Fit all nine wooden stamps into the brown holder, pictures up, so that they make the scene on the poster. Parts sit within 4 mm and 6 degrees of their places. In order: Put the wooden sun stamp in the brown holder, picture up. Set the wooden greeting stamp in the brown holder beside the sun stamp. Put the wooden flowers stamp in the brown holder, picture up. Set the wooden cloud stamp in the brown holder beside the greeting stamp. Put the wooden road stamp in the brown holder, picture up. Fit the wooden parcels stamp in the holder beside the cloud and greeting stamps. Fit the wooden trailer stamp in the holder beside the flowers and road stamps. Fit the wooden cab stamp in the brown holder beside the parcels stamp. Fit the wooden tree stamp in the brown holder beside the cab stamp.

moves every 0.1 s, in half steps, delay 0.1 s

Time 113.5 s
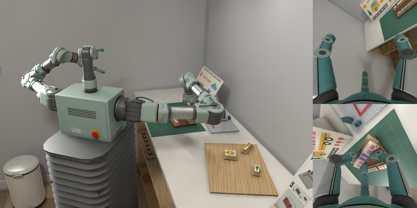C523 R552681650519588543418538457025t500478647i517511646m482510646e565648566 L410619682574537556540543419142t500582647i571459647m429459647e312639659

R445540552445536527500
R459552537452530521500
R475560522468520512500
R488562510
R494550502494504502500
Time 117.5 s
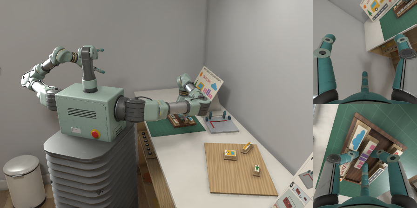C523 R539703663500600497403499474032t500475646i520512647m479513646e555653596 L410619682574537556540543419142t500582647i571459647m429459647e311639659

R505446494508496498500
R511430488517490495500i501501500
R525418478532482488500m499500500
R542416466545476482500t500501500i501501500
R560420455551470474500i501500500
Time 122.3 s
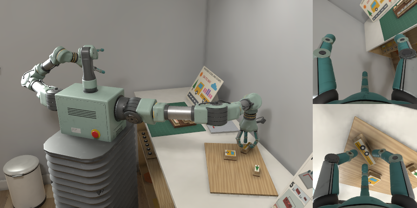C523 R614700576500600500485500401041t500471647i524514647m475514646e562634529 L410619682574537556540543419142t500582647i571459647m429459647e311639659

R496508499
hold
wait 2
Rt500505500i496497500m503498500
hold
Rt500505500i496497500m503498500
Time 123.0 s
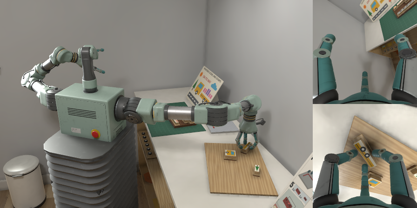C523 R614702576500600500485500401040t500472647i524514647m475514646e562634529 L410619682574537556540543419142t500582647i571459647m429459647e311639659

Rt500505500i496498500m504498500
hold
Rt500502500m504498500
Rt500502499i497498498m502499499
Ri496498498
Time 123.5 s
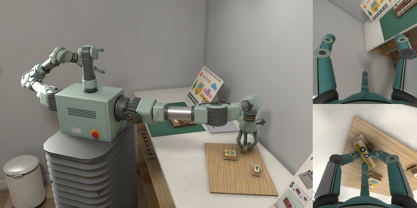C523 R614702576500600500485500401028t500479647i519511647m480511646e562634529 L410619682574537556540543419142t500582647i571459647m429459647e311639659

R497494497t500503499i495497498m502499499
R497486497
R497474497
R498460499i496497499m502500500
R498456499
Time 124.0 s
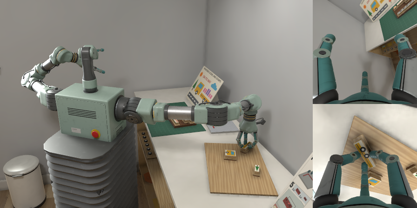C523 R614700576500600500485500401025t500481646i518511646m481510646e562634529 L410619682574537556540543419142t500582647i571459647m429459647e311639659

R498460499
R497472497
hold
hold
Rm503501499
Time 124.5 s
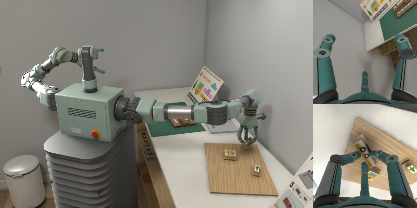C523 R614694576500600500485500401025t500481646i519511647m481510646e561632529 L410619682574537556540543419142t500582647i571459647m429459647e311639659

hold
hold
R496490499504502499500
R496484499507506496500
R496472499514514492500
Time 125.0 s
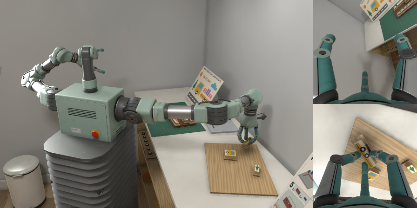C523 R614694576500600500485500401025t500481646i519511647m482511646e561632529 L410619682574537556540543419142t500582647i571459647m429459647e311639659

R492464502523522487500
R490450507537530483500
R484442517546534480500
R478438530555540481500
R472442546562542483500
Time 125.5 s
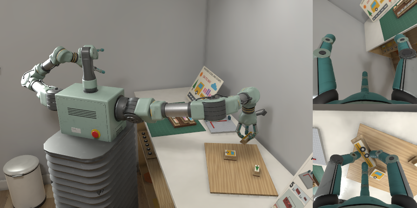C523 R613686578511598517471520406025t500481646i519511647m482511646e556623519 L410619682574537556540543419142t500582647i571459647m429459647e311639659

R466450560565542489500e462510428
R460458575566540497500
R452466583566540505500t500501500m501501500
R446472591564538512500
R438478594561536521500
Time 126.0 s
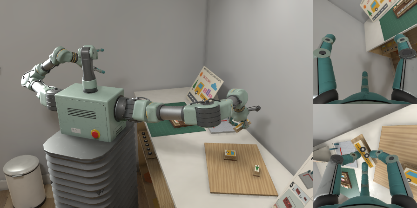C523 R607676592528581552450558436025t500481646i519511647m482511646e549623505 L410619682574537556540543419142t500582647i571459647m429459647e312639659

R431484598557532529500
R424490600549532539500
R420492603541530546500
R414494603531530555500
R410496602524528560500
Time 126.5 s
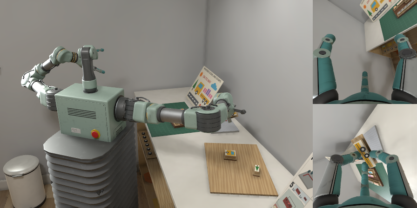C523 R594673613529563572426563476025t500480646i519511647m481511646e550628506 L410619682574537556540543419142t500582647i571459647m429459647e312639659

R407498599513528563500
R406498597500530563500
R406498591489532562500
R405500587478532559500
R405502581471534557500
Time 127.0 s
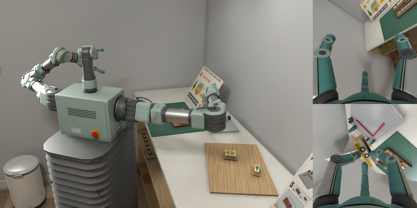C523 R575674634517567572404526498025t500480646i519511647m481511646e559635521 L410619682574537556540543419142t500582647i571459647m429459647e312639659

R406506576466536552500e534542661
R406510570459538546500e522532669
R405514564456540540500e508518677
R405520558450544534500e494508681
R405528554446548529500e481498679
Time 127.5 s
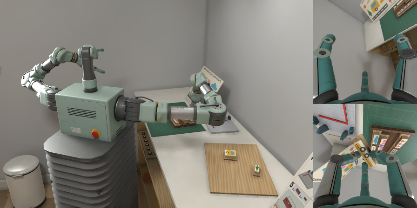C523 R558676649506584554402494519025t500480646i519511647m481511646e566643553 L410619682574537556540543419142t500582647i571459647m429459647e311639659

R411536550444550521500
R417546544444550515500
R433554533450546509500
R449562524457540503500
R469564514473526500500
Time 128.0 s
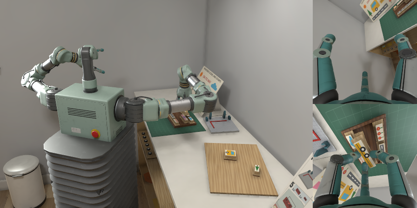C523 R538685660501599513418493557025t500480646i519511647m481511646e560643587 L410619682574537556540543419142t500582647i571459647m429459647e311639659

R483562505485514500500
R494550500
R497534497
R499516498
R499506498
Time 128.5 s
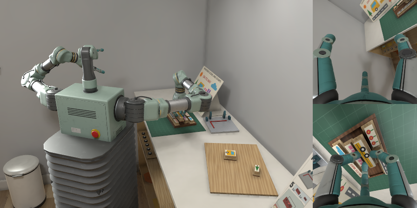C523 R534697661501600500426501567025t500480646i519511647m481511646e556647595 L410619682574537556540543419142t500582647i571459647m429459647e311639659

hold
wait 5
R501498498
hold
hold
R499500498503502491500
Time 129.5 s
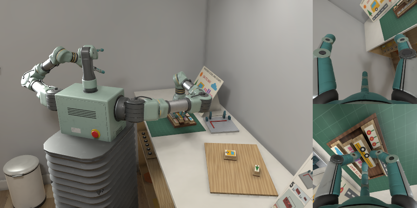C523 R534698661501600501426500567025t500480646i519511647m481511646e556648595 L410619682574537556540543419142t500582647i571459647m429459647e311639659

R499504498506504479500
R497508497507504475500
R494508495506502479500
R491506497504500486500
R491504497501500496500
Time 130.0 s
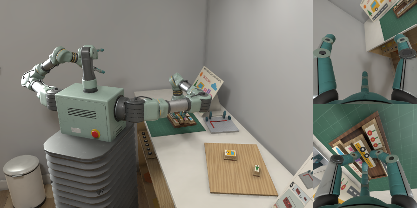C523 R534700661512599504427507568025t500480646i519511647m481511646e556648595 L410619682574537556540543419142t500582647i571459647m429459647e311639659

R497504497498500509500
R506504498495500518500
R510504499494500523500
R508504500494500521500
R504504499496500514500
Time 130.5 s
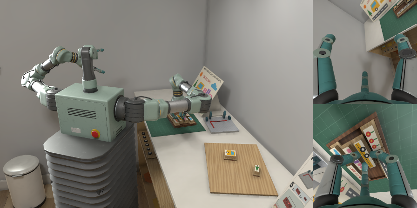C523 R534701661507600502427504568025t500481646i519511647m481511646e556649595 L410619682574537556540543419142t500582647i571459647m429459647e311639659

hold
hold
R499500498
hold
hold
Ri497498499m501500500
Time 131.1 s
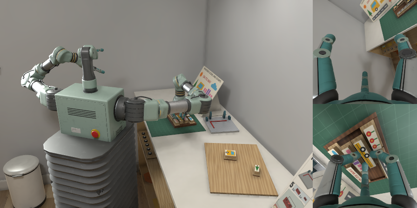C523 R534702661501600501427501568025t500481646i519511647m482511646e556650594 L410619682574537556540543419142t500582647i571459647m429459647e311639659

Rt500501500i499500500m500501500
Rt500498500i501501500m499501500
Rt500497500i502501500m497502500
Rt500495500i503501499m496502500
hold
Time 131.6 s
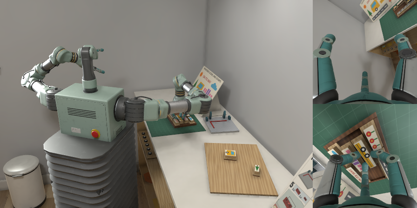C523 R534702661501600500427501568028t500479646i520512647m481512645e556650594 L410619682574537556540543419142t500582647i571459647m429459647e311639659

Ri503501500m496502501
Rt500497501
R501496498
R501492498t500497501m497501501
R501486498m497501501
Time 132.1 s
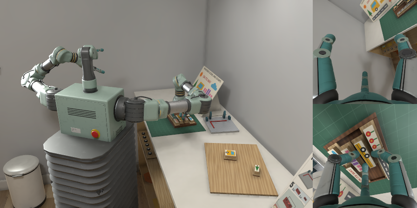C523 R534702661501600501427501568034t500476646i523513647m479514646e556650594 L410619682574537556540543419142t500582647i571459647m429459647e311639659

R499478498i501501500
R499472498t500501500m499500500
R499470498i499500500m503498499
R499476498
Rt500499500i499499500m502499500
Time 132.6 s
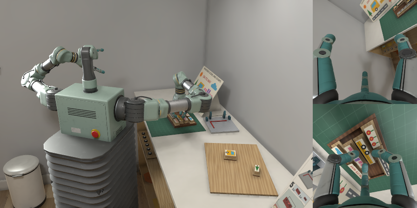C523 R534698661501600501427501568035t500476647i523514647m478513646e556648595 L410619682574537556540543419142t500582647i571459647m429459647e311639659

hold
Rm499500501
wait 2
R499492498504498499500t500498500i501500500m499501500
R499484496510496499500
R502470493522492496500t500499500
R507458489531486493500m499500500
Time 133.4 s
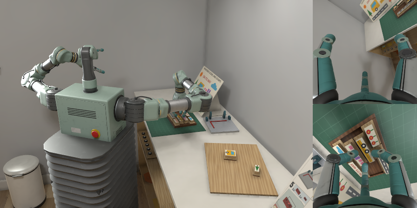C523 R534696661502600502426500567037t500473647i523513647m477514647e557647594 L410619682574537556540543419142t500582647i571459647m429459647e311639659

R516442483544480487500
R526432475553474482500
R541426463560472476500
R555426452560472469500
R568430440556474462500
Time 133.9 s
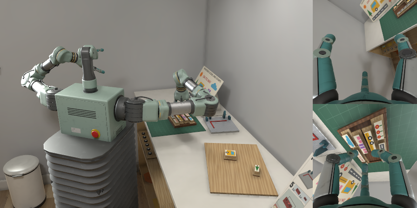C523 R538685658509594533417489554037t500473647i523513647m477514647e563647577 L410619682574537556540543419142t500582647i571459647m429459647e311639659

R575436431551476455500
R585448420541478450500
R587458409531480445500
R590472398515482445500
R589482387500486446500
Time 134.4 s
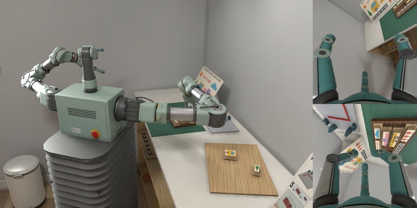C523 R555672645527571565407502537037t500473647i523513647m477514647e565643543 L410619682574537556540543419142t500582647i571459647m429459647e311639659

R589492381487488450500
R588498375477490453500e449450380
R584502370471492459500e444452390
R579504366464492465500
R570508364457492475500
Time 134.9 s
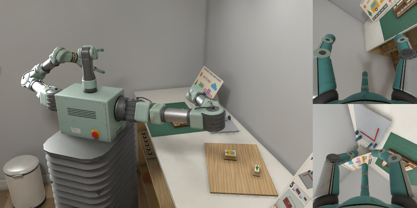C523 R574671621545563563411537526037t500473647i523513647m477514647e555631513 L410619682574537556540543419142t500582647i571459647m429459647e312639659

R563510364448492486500
R554516369443490498500
R547520371440488510500
R538530376441486520500
R529536381442484530500
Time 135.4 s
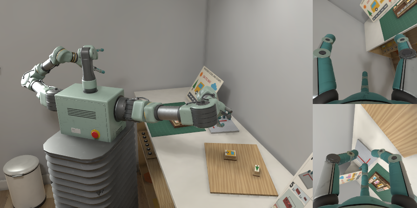C523 R587674592547578541414550503037t500473647i523513647m477514647e544619500 L410619682574537556540543419142t500582647i571459647m429459647e312639659

R521546391447482539500
R515554404451482546500e519480534
R509558424458482548500
R505560446465482544500
R503552468474484537500
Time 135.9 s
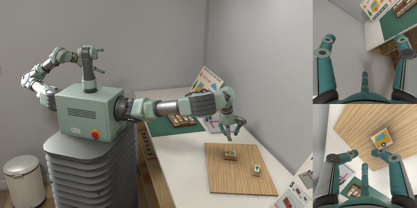C523 R591685570519597512405522478037t500473647i523513647m477514647e544611504 L410619682574537556540543419142t500582647i571459647m429459647e312639659

R501544483481488527500
R500534492490492516500
R499524496
R499512496
hold
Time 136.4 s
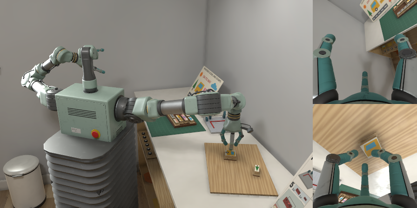C523 R591695565500600500405500469037t500473647i523513647m477514647e550614511 L410619682574537556540543419142t500582647i571459647m429459647e312639659

hold
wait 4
R496498499
hold
hold
R498496499
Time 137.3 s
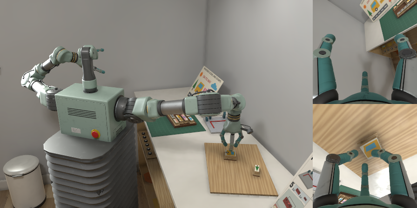C523 R591695565500600500405500469037t500473647i523513647m477514647e550614512 L410619682574537556540543419142t500582647i571459647m429459647e312639659

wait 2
Ri513508500
Ri517510502
Ri518510502
Ri517510500
Ri515509498
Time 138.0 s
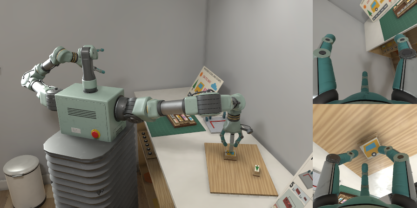C523 R591695565500600500405500469051t500473647i541523649m477514647e550614512 L410619682574537556540543419142t500582647i571459647m429459647e312639659

hold
hold
hold
hold
R498504501
R498512501498500501500
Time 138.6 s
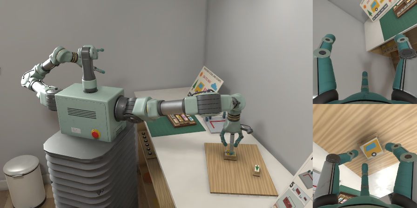C523 R591695565500600500405500469061t500473647i553531647m477514647e550614512 L410619682574537556540543419142t500582647i571459647m429459647e312639659

R498520499
R498524499
R498524499
R498520499
R498514499
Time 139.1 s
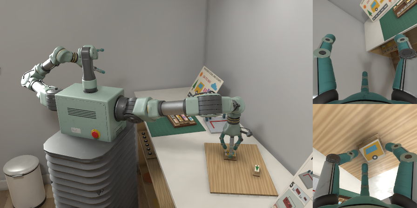C523 R591700565500600499405500469061t500473647i553531647m477514647e551616513 L410619682574537556540543419142t500582647i571459647m429459647e312639659

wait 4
Rt500502500i497498500m501499500
hold
Ri497498500
Rt500502500i497498500m501499500
Ri497498500m501499500
Rt500502500i497498500m501499500
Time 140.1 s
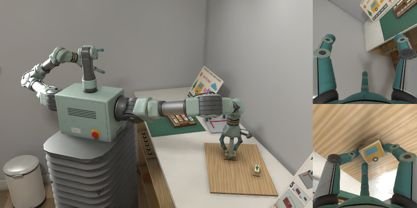C523 R591702565500600499405500469055t500476647i549528647m478512647e552617513 L410619682574537556540543419142t500582647i571459647m429459647e312639659

Rt500502500i497498500m502500500
Ri497498500m502500500
Rt500502500i497498500
Ri496498500m501499500
Rt500502500
Rt500502500m501499500
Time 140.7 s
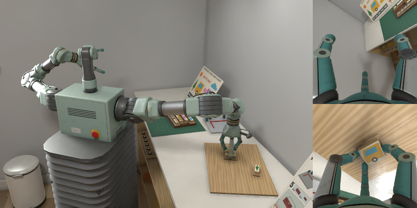C523 R591702565500600499405500469050t500478647i547527647m480512647e552617513 L410619682574537556540543419142t500582647i571459647m429459647e312639659

hold
Rt500502500m502500500
Rt500502500
hold
R499494498
R499488498
R499476498
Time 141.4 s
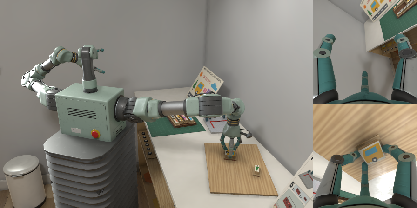C523 R591702565500600500405500469048t500479648i546527647m480511647e552617513 L410619682574537556540543419142t500582647i571459647m429459647e312639659

R498460499
R498454499
R498460499
R498472499
R498484499
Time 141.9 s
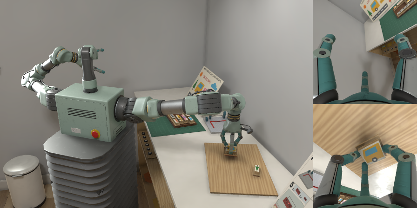C523 R591695565500600499405500469048t500479648i546527647m480511647e551614512 L410619682574537556540543419142t500582647i571459647m429459647e312639659

hold
hold
hold
R498488499503498495500
R496478501507496488500
R494460508515494475500
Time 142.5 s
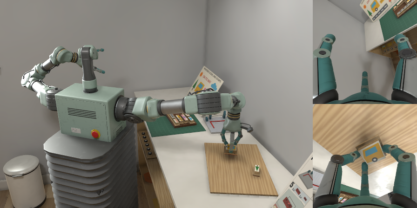C523 R591693565501600500405501468048t500479648i546527647m480511647e550613512 L410619682574537556540543419142t500582647i571459647m429459647e312639659

R489446518522492462500e459482448
R485434540529488450500e455488442
R480432567535486443500
R474436595541484444500
R468444616545484449500
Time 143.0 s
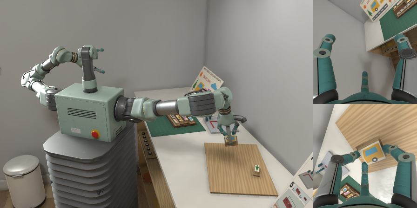C523 R590682573531593518413535465048t500479648i546527647m480511647e542610502 L410619682574537556540543419142t500582647i571459647m429459647e311639659

R463454632546482457500
R455464641546482465500
R448474647544480474500
R443482649543478483500
R439488650536478493500
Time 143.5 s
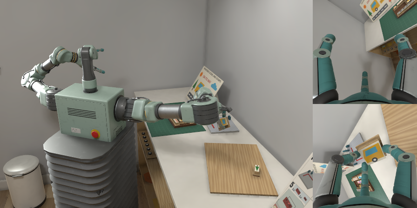C523 R582674602549571550432567471048t500479648i546527647m480511647e546618503 L410619682574537556540543419142t500582647i571459647m429459647e312639659

R432492650526478503500
R428496649518478511500
R426498648511478516500
R422498645502478520500
R421498639490480522500
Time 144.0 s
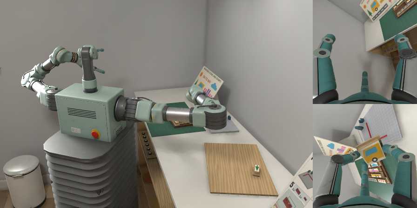C523 R568673634537564567433569472048t500479648i546527647m480511647e560634523 L410619682574537556540543419142t500582647i571459647m429459647e312639659

R419500633478482525500e529578686
R415502628470482526500
R412506625461484524500
R411512619453484523500
R408520611446486521500
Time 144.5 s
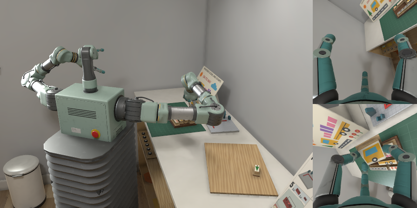C523 R552675662516580558427549452048t500479648i546527647m480511647e565648560 L410619682574537556540543419142t500582647i571459647m429459647e311639659

R409528601441486518500
R413536591439488514500
R421546578438490510500
R435556561443492507500
R453564544451492502500
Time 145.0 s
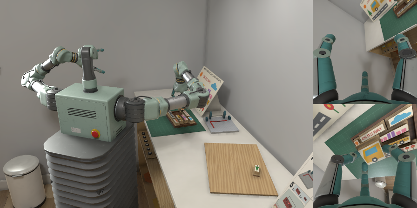C523 R534684681502598519428515432048t500479648i546527647m480511647e553644601 L410619682574537556540543419142t500582647i571459647m429459647e311639659

R472566525467494502500
R487564512
R495550504
R499536498
R499518498
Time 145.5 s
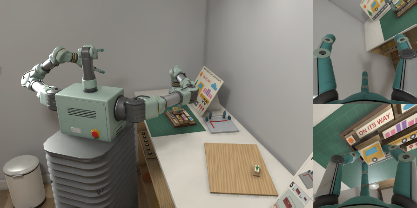C523 R529697686500600500431500428048t500479648i546527647m480511647e542644616 L410619682574537556540543419142t500582647i571459647m429459647e311639659

hold
hold
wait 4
R503498495
hold
hold
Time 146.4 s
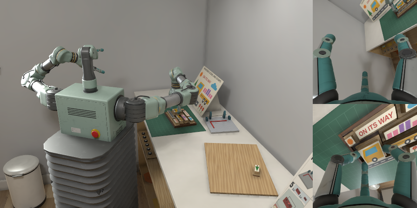C523 R529698686500600501431501428048t500479648i546527647m480511647e542646616 L410619682574537556540543419142t500582647i571459647m429459647e311639659

hold
hold
R499500498498500507500
R502502499497500511500
R502508499496500514500
R504510499497500511500
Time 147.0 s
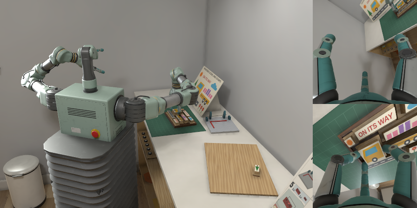C523 R529699686497600500431498428048t500479648i546527647m480511647e542646616 L410619682574537556540543419142t500582647i571459647m429459647e311639659

R508508500
R511502501
R506500500501500496500
R501502496503500491500
R497504490505500488500
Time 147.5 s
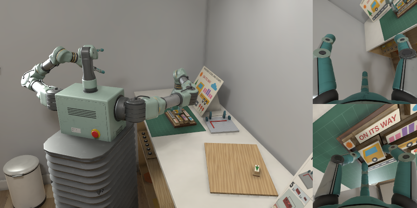C523 R530701686493600499431494428048t500479648i546527647m480511647e542647616 L410619682574537556540543419142t500582647i571459647m429459647e311639659

R499504484503500489500
R502502480
R502500480
R505498482
R504496484
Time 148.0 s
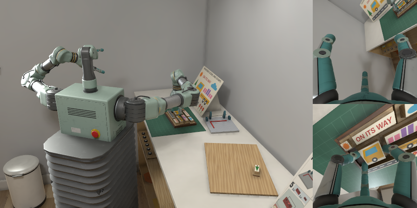C523 R530702684499600500431500428048t500479648i546527647m480511647e544648614 L410619682574537556540543419142t500582647i571459647m429459647e311639659

R502496487
R501498489
R500500494
R501502498
R501502498t500504499
